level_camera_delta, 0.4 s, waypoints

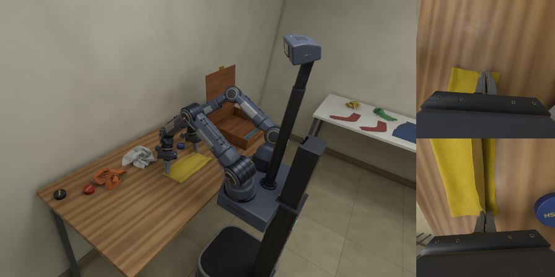R 28 980 1330, 28 94 -20, -76 34 56, 2. L -132 979 1105, 9 88 -46, -83 32 45, 2. Base. Camera 1006, 6 55 83, 99 -11 0

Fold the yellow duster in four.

R499505501500500500498 L499505501500500500498 B500500500
